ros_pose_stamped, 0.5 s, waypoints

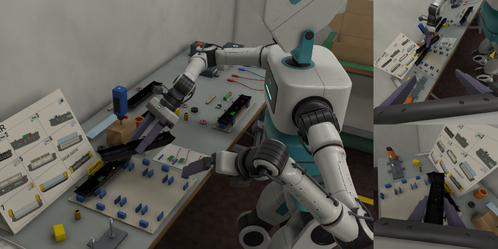R 578 9 126, 61 35 -71, 49 -87 0, 49. L 349 382 287, 41 -62 -67, -91 -24 -34, 128. Base. Camera 430 1327 1009, -1 -86 -52, -100 0 3
right_pose: {position: {x: 0.5776, y: 0.0090, z: 0.1257}, orientation: {x: -0.895, y: -0.237, z: -0.366, w: 0.096}}
right_gripper: {position: 0.0495}
left_pose: {position: {x: 0.3491, y: 0.3823, z: 0.2871}, orientation: {x: 0.680, y: -0.609, z: 0.396, w: 0.102}}
left_gripper: {position: 0.1280}
base: {forward: 0.0000, left: 0.0000, turn_left: 0.000}

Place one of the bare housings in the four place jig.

right_pose: {position: {x: 0.5765, y: 0.0082, z: 0.1260}, orientation: {x: -0.894, y: -0.237, z: -0.367, w: 0.096}}
right_gripper: {position: 0.0442}
left_pose: {position: {x: 0.3492, y: 0.3813, z: 0.2881}, orientation: {x: 0.680, y: -0.609, z: 0.395, w: 0.102}}
base: {forward: 0.0405, left: 0.0044, turn_left: 0.182}
